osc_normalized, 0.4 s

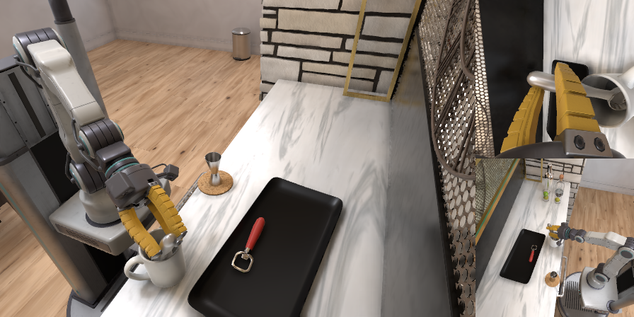R 472 -194 1056, 80 -38 -46, -57 -28 -77, 37. Camera 712 -431 1489, -32 71 -62, 92 39 -3

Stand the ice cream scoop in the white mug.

[-0.007, 0.004, -0.033, 0.002, 0.007, 0.001, 0.62]
